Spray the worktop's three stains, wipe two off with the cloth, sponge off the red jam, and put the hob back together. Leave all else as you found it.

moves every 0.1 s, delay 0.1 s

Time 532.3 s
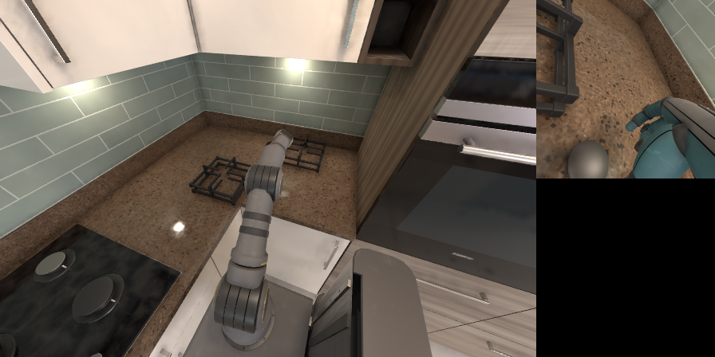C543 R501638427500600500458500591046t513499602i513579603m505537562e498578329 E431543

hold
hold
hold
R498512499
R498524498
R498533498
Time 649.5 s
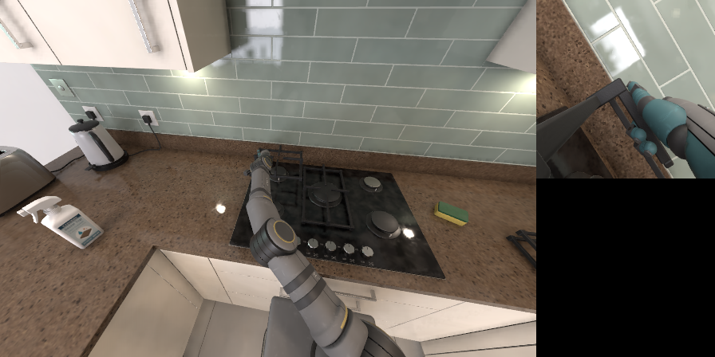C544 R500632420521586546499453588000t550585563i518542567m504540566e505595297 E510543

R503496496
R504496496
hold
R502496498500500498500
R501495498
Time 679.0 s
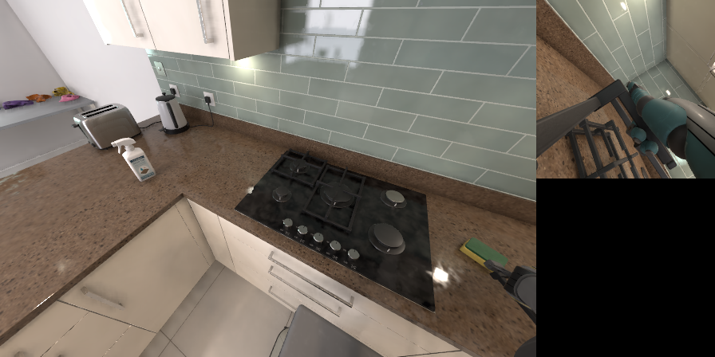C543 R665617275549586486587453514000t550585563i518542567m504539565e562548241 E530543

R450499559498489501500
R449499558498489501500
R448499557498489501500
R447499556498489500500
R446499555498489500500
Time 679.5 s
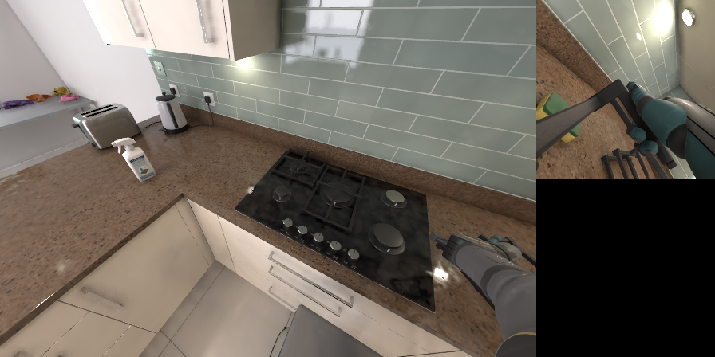C543 R646618298550587494585454526000t550585563i518542567m504539565e558547241 E530543

R445499554498489500500
R443499553498489501500
R442499552498489501500
R441499550498489500500
R441499549499489500500
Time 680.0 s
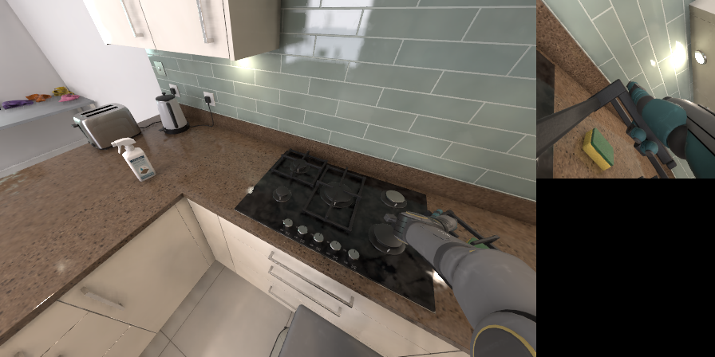C543 R625618318550587500580454538000t550585563i518542567m504539565e556548244 E530543

R440499548499489500500
R439499547499489500500
R438499545498489500500
R437500544498489500500
R437500543498488500500
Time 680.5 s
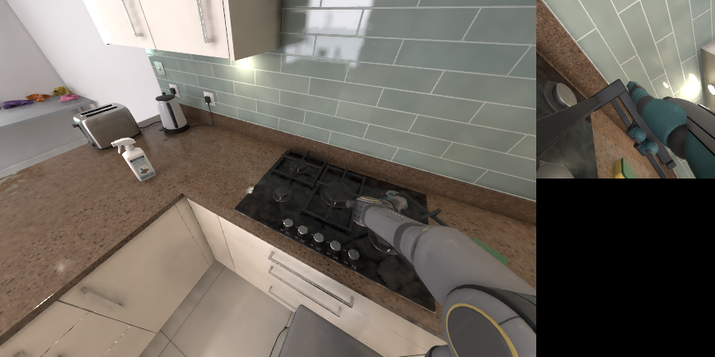C543 R602619337549587508574453549000t550585563i518542567m504539565e555549250 E530543

R436500542498488500500
R435500541499488500500
R435501539499488500500
R434502538499489500500
R434502537499488500500
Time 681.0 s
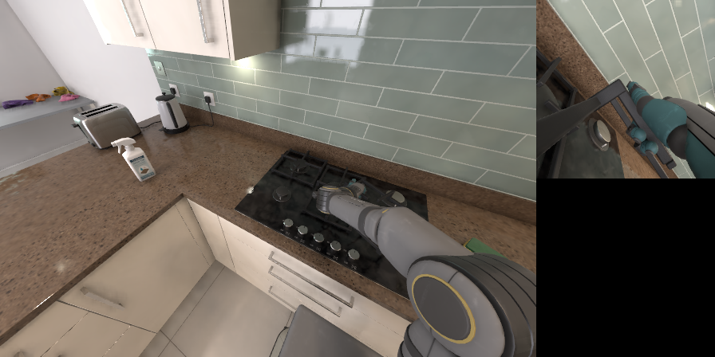C543 R578620353547587515565454560000t550585563i518542567m504539565e554552260 E530543

R433502536499488500500
R433503535499488499500
R432503534499488499500
R432504533499488499500e484526533
R432505532499487500500
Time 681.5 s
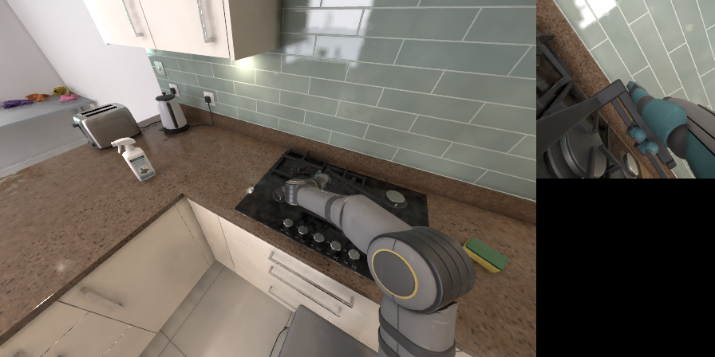C544 R552623368544587522556454569000t550585563i518542567m504539565e550559271 E530543

R432506531499487500500
R432507531499487500500
R431508530499486499500
R432510529499486499500
R434511527500486499500
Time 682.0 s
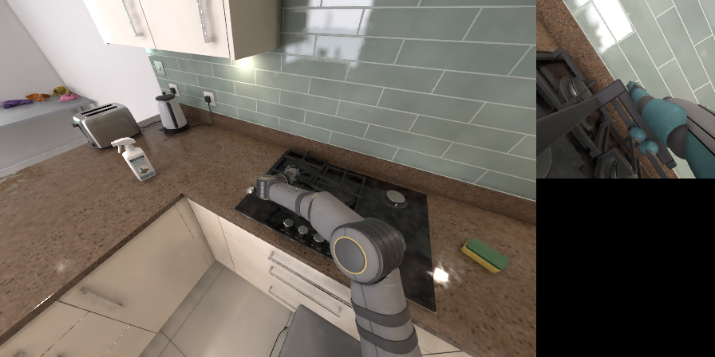C544 R526627380539587529544454577000t550585563i518542567m504539565e542570282 E530543

R440511524500487499500
R449509520500489499500
R466504513
hold
hold
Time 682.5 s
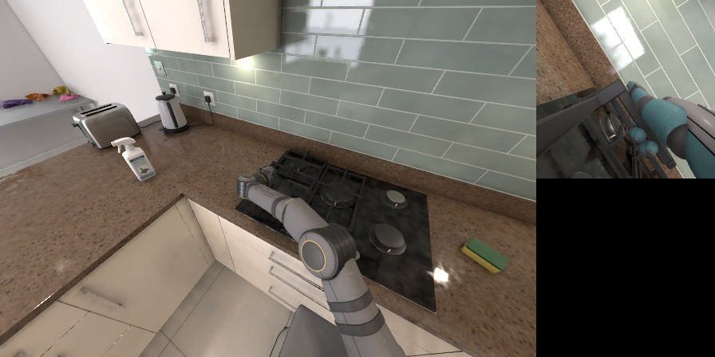C544 R505632389535587535532454583000t550585563i518542567m504539565e530585289 E530543

hold
R501496499499499498500
hold
R501496498499499497500
Ri500501498
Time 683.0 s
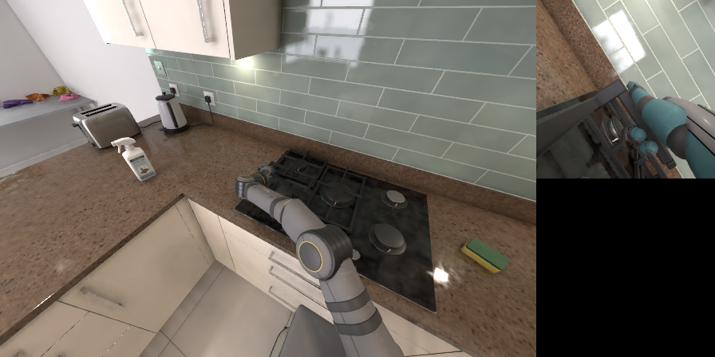C544 R504632390535587535531454583000t550585563i518542567m504539565e530586289 E530543

hold
R501497499
R505503504499499498500
R509511509
R510519510499498499500
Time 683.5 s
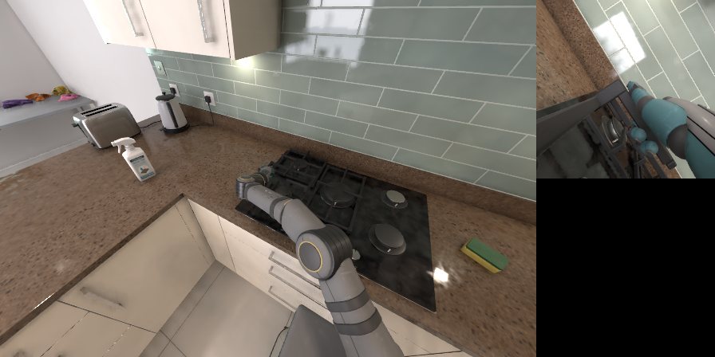C544 R505633390535586536530453583000t550585563i518542567m504539565e529586289 E530543

R508524507
R504525503
R502525499
R500522498
R501520498
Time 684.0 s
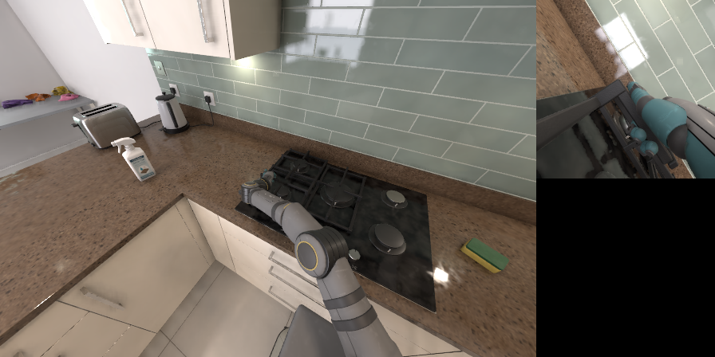C544 R507643393534587536529453584000t550585563i518542567m504539564e530591291 E530543

R501515499500500502500e502509504
R500512499502500506500
R497508499504500511500
R496507500505500514500
R497506500504500512500
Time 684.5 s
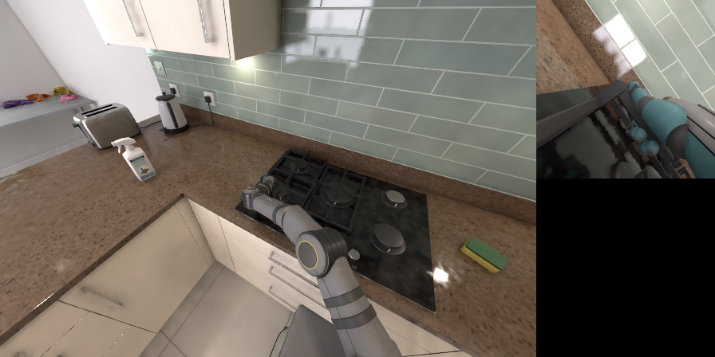C543 R505648394526588541534452581000t551584563i518543566m504540563e531593293 E530543

hold
R501505499
R502504498
R503504498
hold
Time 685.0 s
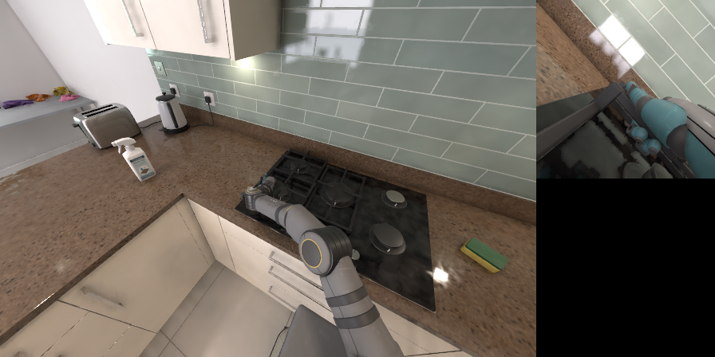C543 R505649394520588543537453580000t552583564i518543565m504541562e532592293 E530543

hold
hold
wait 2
R501496498
R501496497
R501496496500499500500
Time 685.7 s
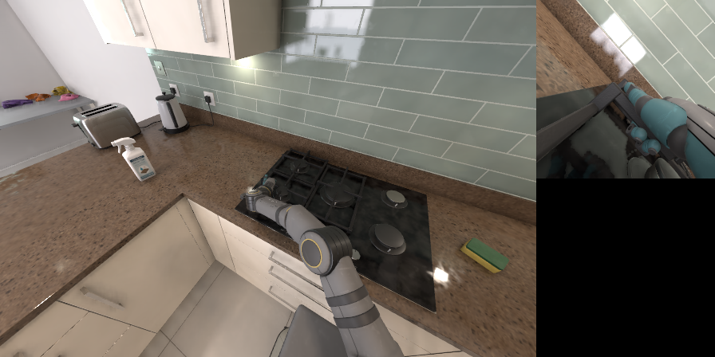C544 R506651393520588542537453580000t553582566i518543566m504540562e532592292 E530543

R501496496
hold
hold
hold
hold
R501499499501500501500i500501501m500501502
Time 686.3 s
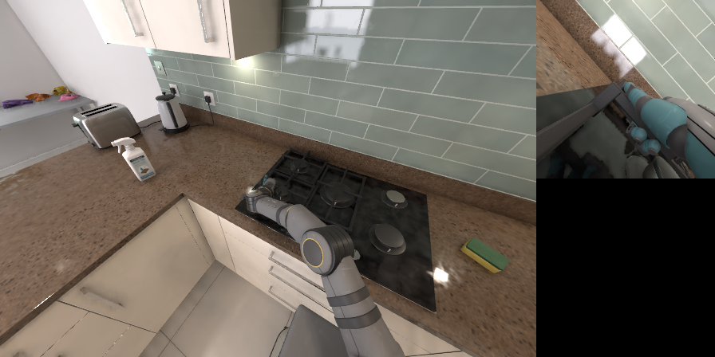C544 R506650393520588543536453581000t553582566i518543566m504540562e533590292 E530543

Ri500504508m500505512
Ri501515517m500516523
R501499499i501518516m500520523
Ri501518511m500518515
Ri500509504m500513507
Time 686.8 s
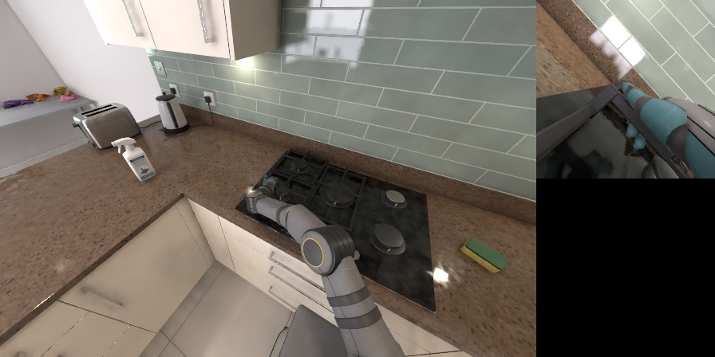C543 R506650393519588544536452580000t554580567i519557584m504556587e533590292 E530543

Ri500503501m500506503
hold
Ri500499500
hold
R501497499
R501491499
R501482499
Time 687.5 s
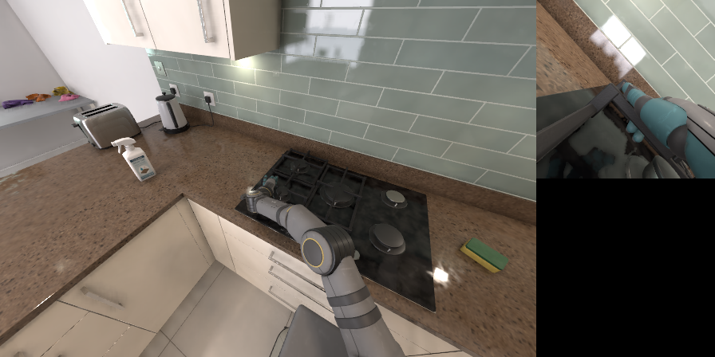C543 R506650393519588543536453580000t554580567i519562586m504565591e533590292 E530543

R501473500
R501467500
R501466500
R501471500
R501481500
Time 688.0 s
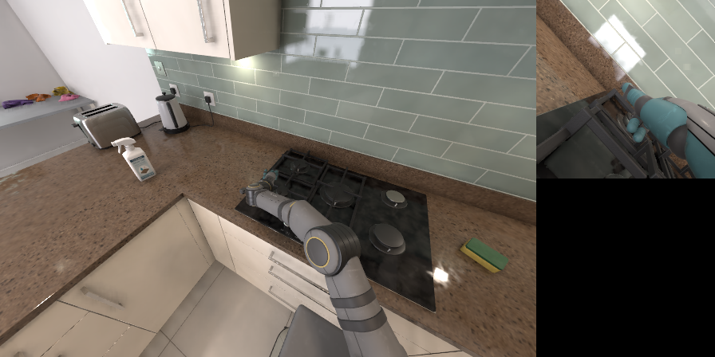C543 R506640393519588543536453580000t554580567i519562586m504565591e534586291 E530543

hold
hold
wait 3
R501499499
R501497499
R501488499
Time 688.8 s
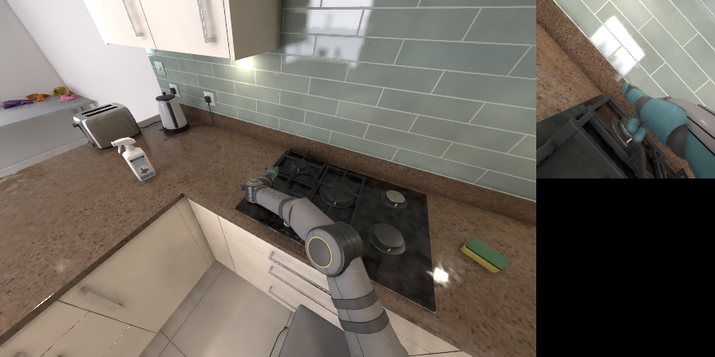C543 R506637393519588543536453580000t554580567i519562586m504565591e534584290 E530543

R501478500
R501471500
R501471500
R501478500
hold
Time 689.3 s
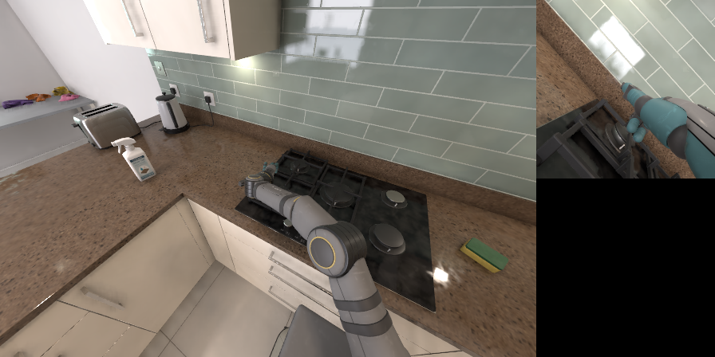C543 R505629393519588543536453580000t554580567i519562586m504565591e535581288 E530543

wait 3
R501499499
hold
hold
E498500
E481500
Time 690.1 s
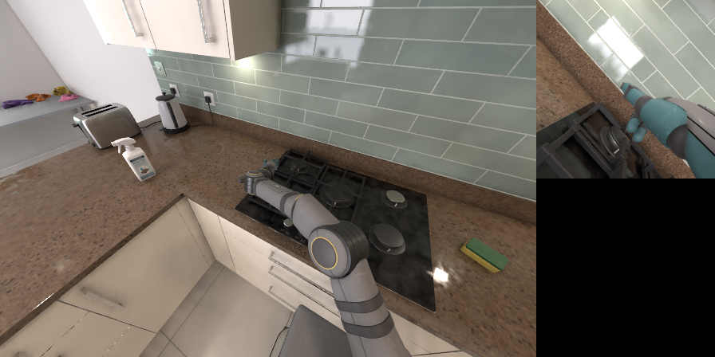C543 R505627393519588543536453580000t554580567i519562586m504565591e535580288 E530543

E452500
E417500
E389500
E377500
E385500
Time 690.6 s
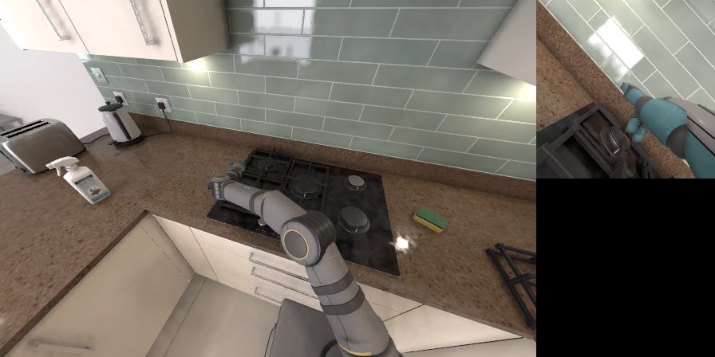C543 R461627388507588547514453587000t554580567i519562586m504565591e517580295 E515543

E412500
hold
hold
hold
hold
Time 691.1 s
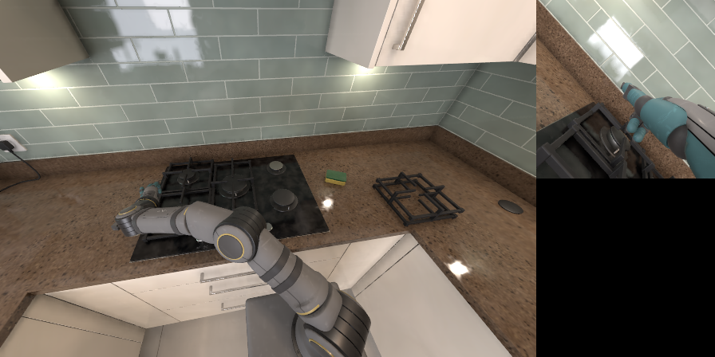C543 R397627356487588545476453585000t554580567i519562586m504565591e487580295 E490543

hold
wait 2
B497500500
B486500500
B470501500
B457502499
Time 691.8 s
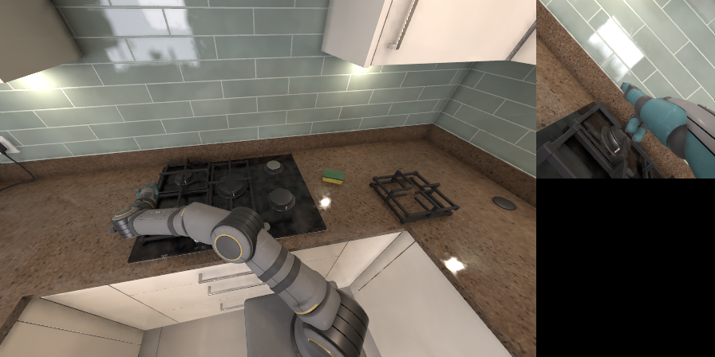C544 R396627355486588545475453585000t554580567i519562586m504565591e487580292 E489543

B453502499
B458502500
B471501500
hold
B499499496
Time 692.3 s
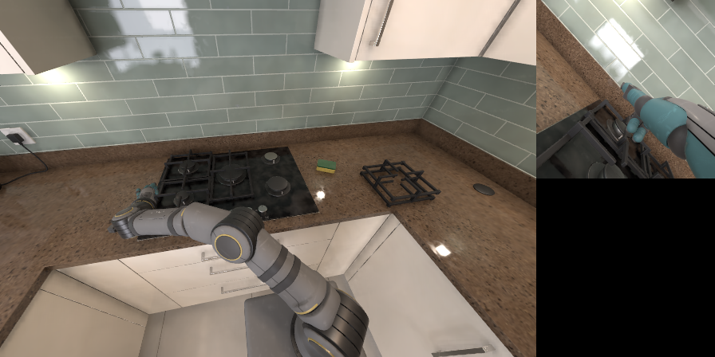C543 R396626356486588546475452584000t554580567i519562586m504565591e487581296 E489543

B502499489
B502499481
B502498474
B502497467
B502497460
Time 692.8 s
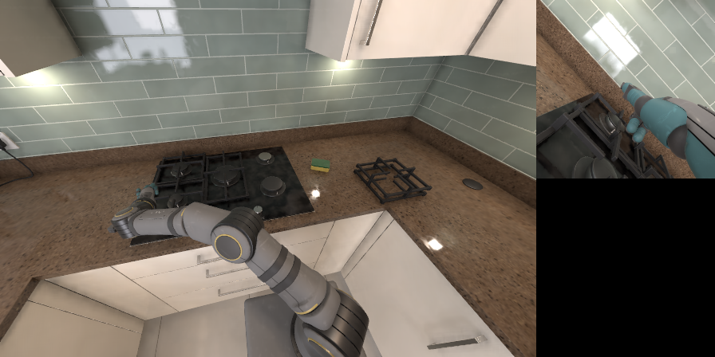C543 R396627355486588545475453584000t554580567i519562586m504565591e487580295 E489543

B503497454
B504496448
B504496442
B504495437
B504495432
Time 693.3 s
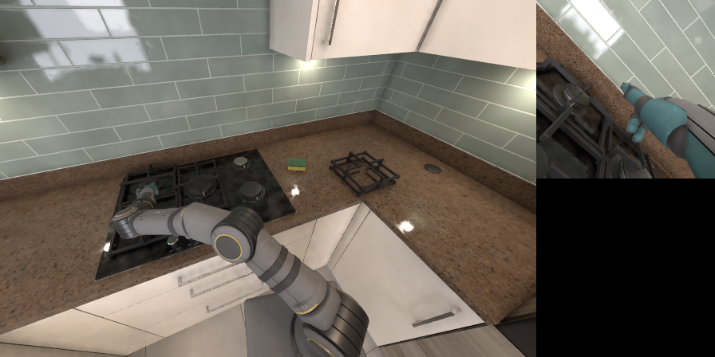C543 R396627355486588545475453585000t554580567i519562586m504565591e487580295 E489543

B505494427
B505494423
B505494420
B505494417
B506494414
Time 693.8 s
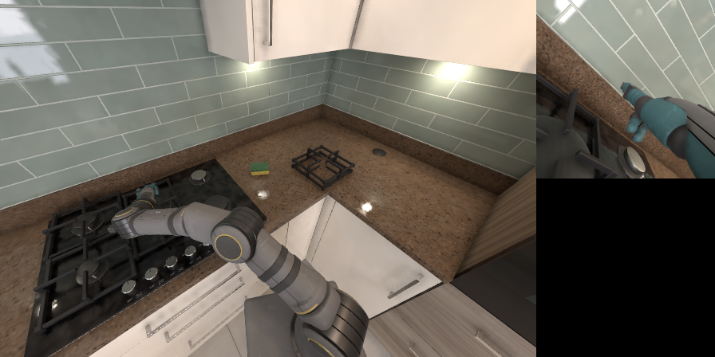C543 R396627355486588545475453585000t554580567i519562586m504565591e488580297 E489543

B506493412
B506493411
B506493411
B506493411
B506493412
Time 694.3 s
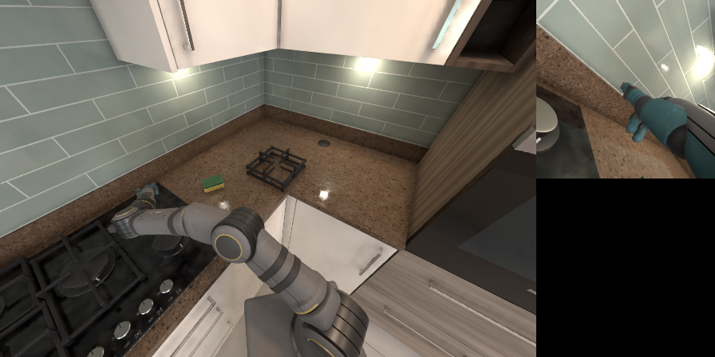C543 R396627355486588545475453585000t554580567i519562586m504565591e487580295 E489543

B505493413
B505493415
B505494417
B505494420
B505494424
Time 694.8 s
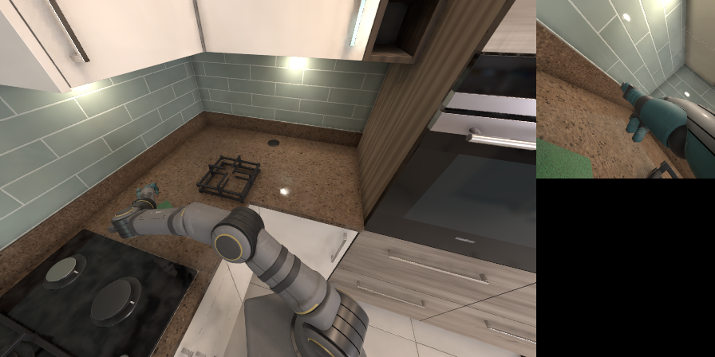C543 R396627355486588545475453585000t554580567i519562586m504565591e487580295 E489543

B505494429
B505495433
B504496438
B504496443
B503496449
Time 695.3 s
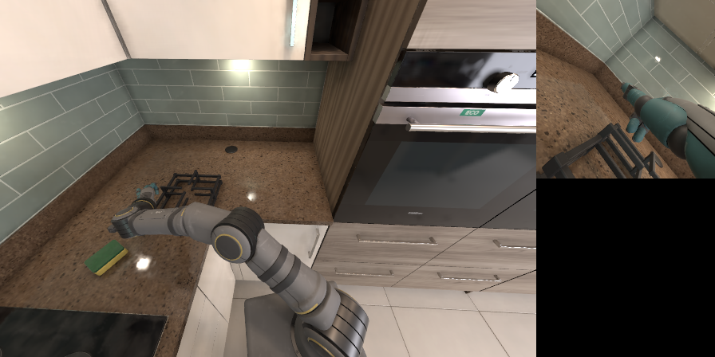C543 R396627355486588545475453585000t554580567i519562586m504565591e487580295 E489543

B503496456
B502497463
B502498469
B502499476
B502499483
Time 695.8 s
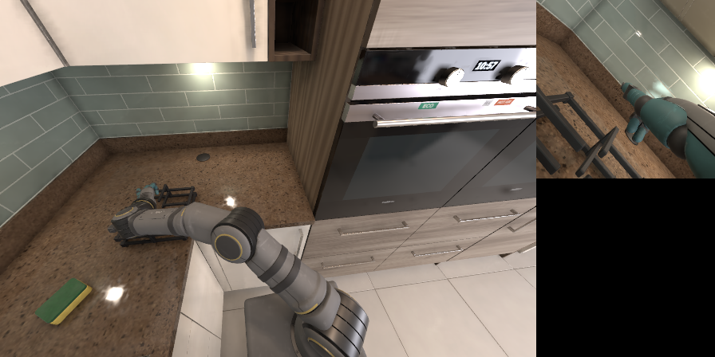C543 R396627355486588545475453585000t554580567i519562586m504565591e487580295 E489543

B501499490
hold
hold
hold
hold
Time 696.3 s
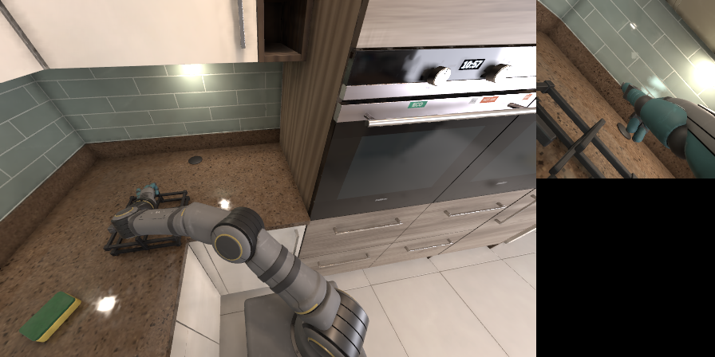C543 R396627355486588545475453585000t554580567i519562586m504565591e487580295 E489543

hold
B502502500
B508509499
B517519498
B526529498
B534537498
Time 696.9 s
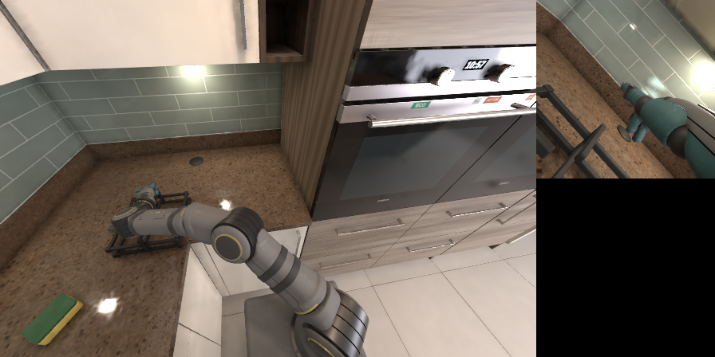C543 R396626355486588546475452584000t554580567i519562586m504565591e484581297 E489543

B539544497
B542548496
B543548496
B542546497
B538542497
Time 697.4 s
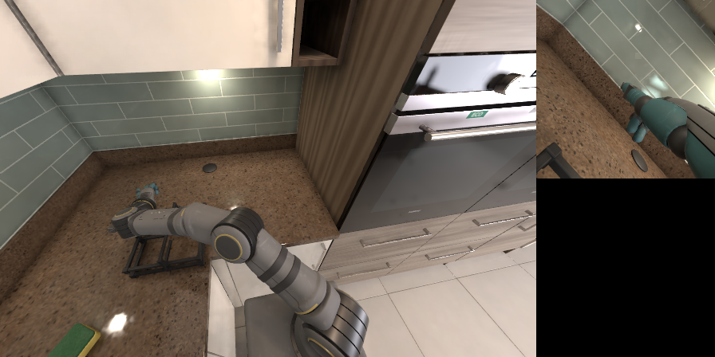C543 R396627355486588545475453585000t554580567i519562586m504565591e487580295 E489543

B532536497
B524527498
B515516499
hold
hold
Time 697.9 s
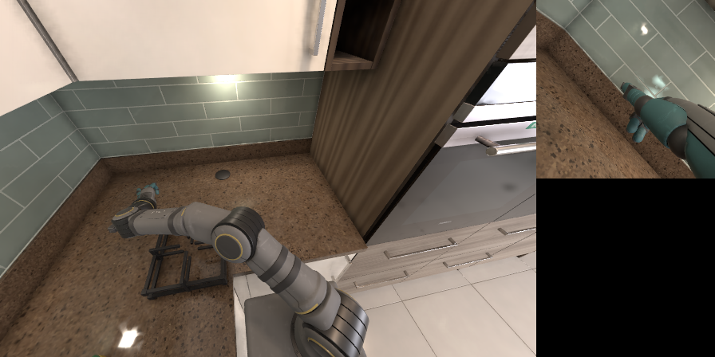C543 R397627355487588545475453585000t554580567i519562586m504565591e488580295 E489543

hold
hold
hold
hold
hold
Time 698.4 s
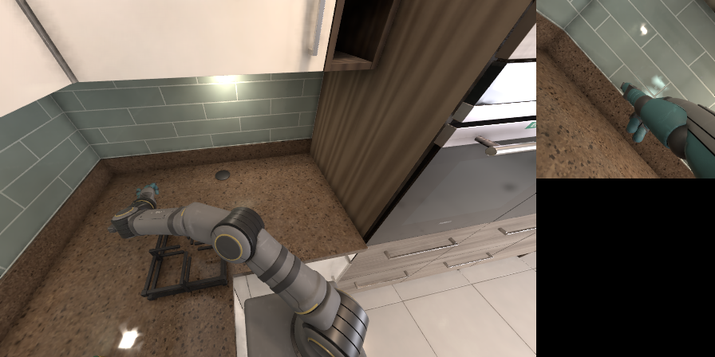C543 R396627355486588545475453585000t554580567i519562586m504565591e487580295 E489543

R506501504495498495500i500505502m500506502
R510502509489496489500
R514503512485494485500
R515503513482492484500
R516504513481490485500i500501500
R516504513481489487500
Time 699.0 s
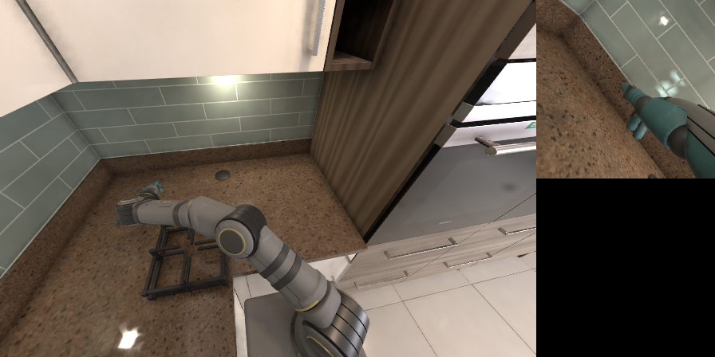C543 R400628358496594534466467588000t554580567i519567588m504570593e488582298 E489543

R516505514481487489500
R515505514481485491500
R515506516481483494500
R515506517481481497500
R515507519483480501500
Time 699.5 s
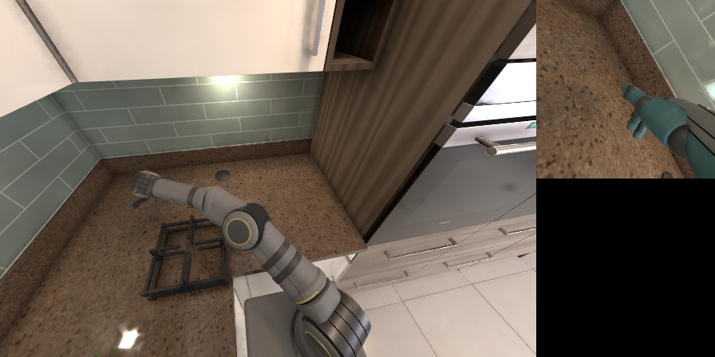C543 R406630362508599509448496585000t554580567i519567588m504570593e490587304 E489543

R515508523486479505500
R515509528490479510500
R515510532494480514500
R517510538500483517500
R518510543505486519500
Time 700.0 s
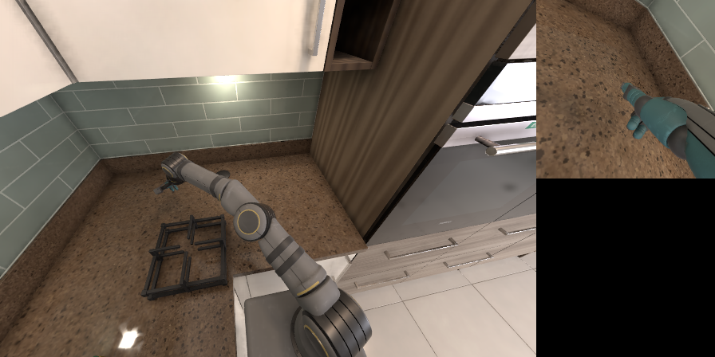C543 R410634370501600493427506568000t554580567i519567588m504570593e495594312 E489543

R520509548511491520500
R523510551515495519500
R526510553519500516500
R529510554521504513500
R532510553522508509500e527504511
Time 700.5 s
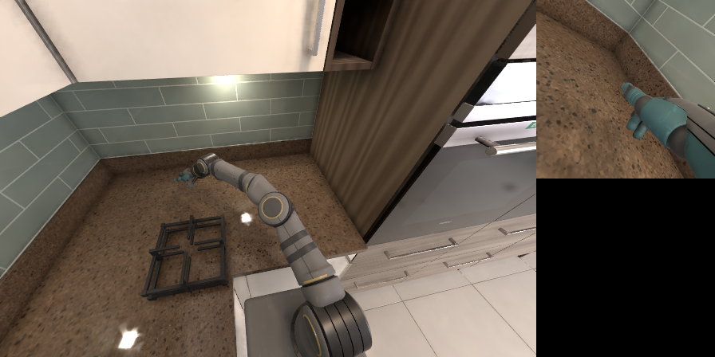C543 R417638388478597504420479557000t554580567i519568588m504570593e509597322 E489543

R534510553523511506500e519500506
R537510551522514502500e507493501
R539510549520516498500
R538509543517515496500
R535505537514514495500
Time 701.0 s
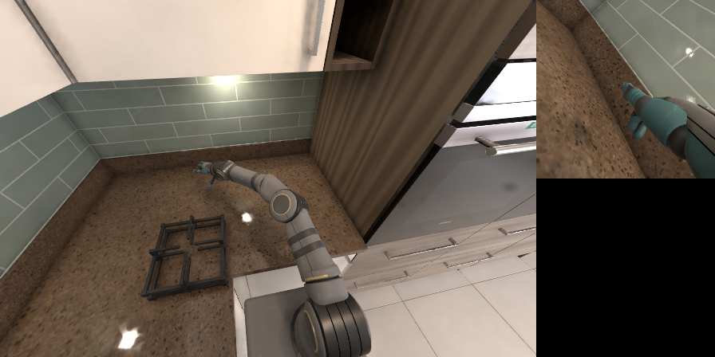C543 R429643409474590535431458559000t554580567i519568588m504570593e515596324 E489543

R525500526509510496500
R515496516
hold
hold
hold
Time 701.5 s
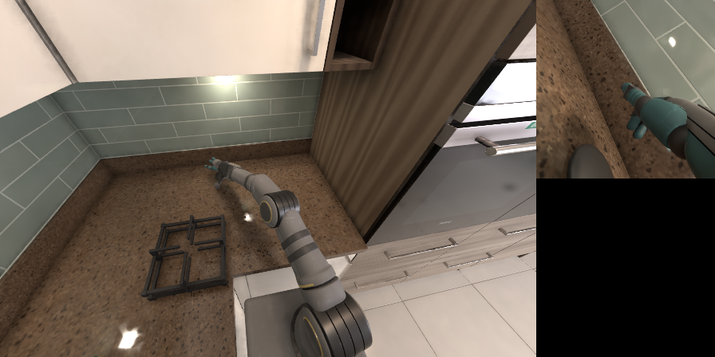C543 R438644420484586548436453561000t554580567i519568588m504570593e509593321 E489543

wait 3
R502499500
R503499500
R504499500
hold
R502500500
